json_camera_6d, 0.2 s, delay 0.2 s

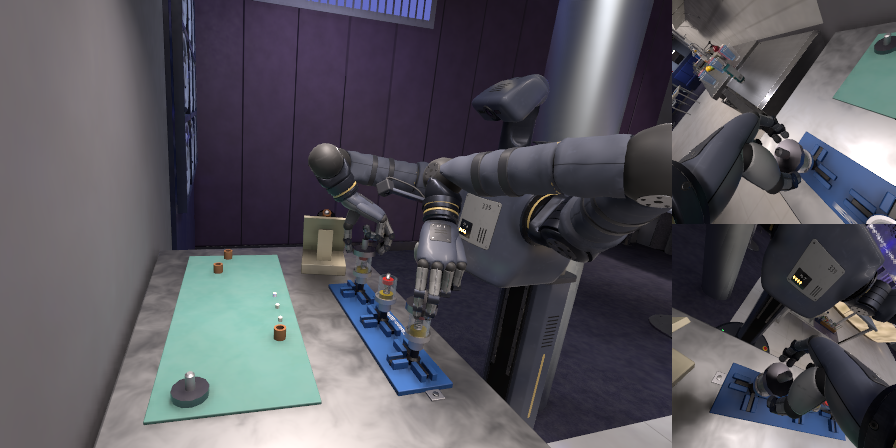R 67 54 905, -7 96 26, 99 3 14, 56, tips 15 11 124, 24 82 125, 6 82 125, -10 40 66, -21 39 60. L 144 130 658, -9 96 27, 16 -26 95, 55, tips 15 -11 124, 24 -81 125, 6 -82 125, -10 -40 66, -21 -39 60. Base. Camera 1281, 8 -96 -27
{"right": {"position": [0.067, 0.054, 0.905], "rotation": [-0.122, -0.270, 0.955, 0.990, 0.031, 0.135], "gripper": 0.056, "thumb": [0.015, 0.011, 0.124], "index": [0.024, 0.082, 0.125], "middle": [0.006, 0.082, 0.125], "ring": [-0.010, 0.040, 0.066], "little": [-0.021, 0.039, 0.060]}, "left": {"position": [0.144, 0.130, 0.658], "rotation": [-0.983, -0.128, 0.129, 0.159, -0.259, 0.953], "gripper": 0.055, "thumb": [0.015, -0.011, 0.124], "index": [0.024, -0.081, 0.125], "middle": [0.006, -0.082, 0.125], "ring": [-0.010, -0.040, 0.066], "little": [-0.021, -0.039, 0.060]}, "base": [0.000, 0.000, 0.000]}

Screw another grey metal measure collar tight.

{"right": {"position": [0.067, 0.055, 0.905], "rotation": [-0.311, -0.278, 0.909, 0.948, -0.019, 0.319], "gripper": 0.046, "thumb": [0.015, 0.013, 0.124], "index": [0.024, 0.077, 0.125], "middle": [0.006, 0.075, 0.125], "ring": [-0.010, 0.040, 0.066], "little": [-0.022, 0.039, 0.059]}, "left": {"position": [0.145, 0.130, 0.659], "rotation": [-0.996, -0.064, -0.069, -0.049, -0.275, 0.960], "gripper": 0.047, "thumb": [0.015, -0.013, 0.125], "index": [0.024, -0.078, 0.125], "middle": [0.006, -0.073, 0.125], "ring": [-0.010, -0.040, 0.066], "little": [-0.021, -0.039, 0.060]}, "base": [0.000, 0.000, 0.000]}
